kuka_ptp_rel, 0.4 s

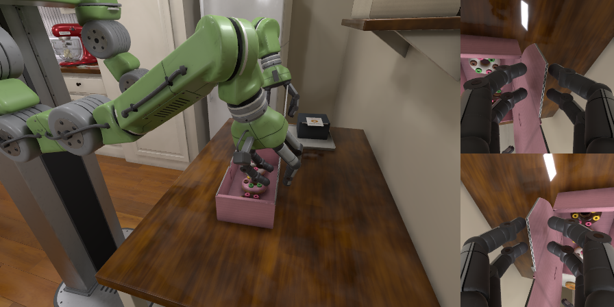R joints 4 21 69 33 150 128 -33, 672 -171 180, 33 24 -91, -93 22 -29, 26, tips 18 -21 147, 18 21 146, -18 21 147, -18 -21 147. L joints 3 28 52 46 144 137 -40, 679 166 180, 31 -25 -92, 95 17 28, 26, tips 19 21 147, 18 -21 147, -18 -21 147, -18 21 147. Torso joints 616. Base. Camera 669 -565 444, -20 85 -49, 98 21 -3

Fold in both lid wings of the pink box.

R: GRIP(14.8)
R: SET_thumb({thumb_x 0.0, thumb_y 6.2, thumb_z 0.8})
R: SET_index({index_x 0.0, index_y -4.8, index_z -0.7})
R: SET_middle({middle_x 0.0, middle_y -5.3, middle_z -0.1})
R: SET_ring({ring_x 0.0, ring_y 4.7, ring_z -0.2})
L: PTP_REL {A1 -0.01, A2 -0.07, A3 0.06, A4 0.10, A5 -0.09, A6 0.13, A7 -0.05}
L: GRIP(15.8)
L: SET_thumb({thumb_x 0.0, thumb_y -5.0, thumb_z -0.7})
L: SET_index({index_x 0.0, index_y 4.8, index_z -0.2})
L: SET_middle({middle_x 0.0, middle_y 5.4, middle_z -0.1})
L: SET_ring({ring_x 0.0, ring_y -6.4, ring_z -0.1})
